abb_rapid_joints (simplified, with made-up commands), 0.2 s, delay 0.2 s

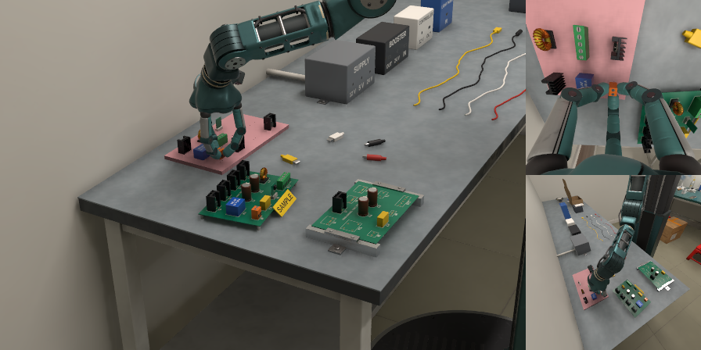R joints -24 27 51 -40 -65 -102, 529 132 37, 0 0 -100, -76 66 0, 10, tips 0 -16 153, 13 7 153, -9 5 153. Torso joints 811. Base. Camera -13 1522 763, 27 -84 -47, -96 -29 -4
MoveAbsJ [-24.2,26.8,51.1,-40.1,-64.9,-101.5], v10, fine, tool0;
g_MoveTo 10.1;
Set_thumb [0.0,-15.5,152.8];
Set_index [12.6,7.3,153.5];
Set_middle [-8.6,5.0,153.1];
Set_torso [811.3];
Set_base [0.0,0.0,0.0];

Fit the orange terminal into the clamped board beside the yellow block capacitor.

MoveAbsJ [-30.0,17.5,77.5,-39.1,-77.6,-105.2], v600, fine, tool0;
g_MoveTo 0.0;
Set_thumb [0.0,-8.8,150.3];
Set_index [3.9,2.9,148.9];
Set_middle [-2.3,0.8,148.9];
